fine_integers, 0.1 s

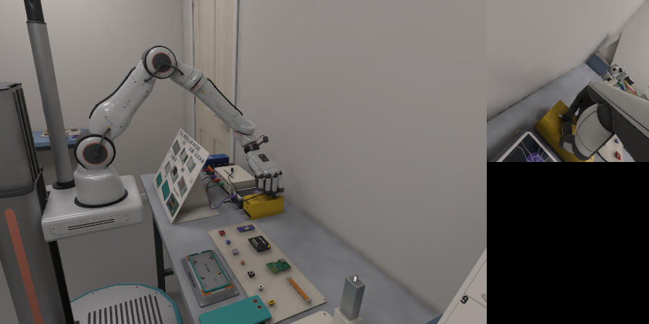R 666 -130 69, 2 -3 -100, 23 -97 4, 0, tips 24 51 154, 25 83 156, 9 61 105, -14 57 94, -31 55 85. Base. Camera 96 -1028 590, 42 84 -33, 90 -44 4
66593,-13026,6920,30831,3659,206,11,2405,5100,15421,2545,8349,15616,879,6133,10463,-1393,5709,9393,-3055,5525,8495,0,0,0

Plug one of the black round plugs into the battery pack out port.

66441,-12939,6553,30840,3665,118,0,2505,5100,15421,2545,8149,15616,890,6164,10458,-1402,5696,9312,-2955,5525,8395,-7,0,1
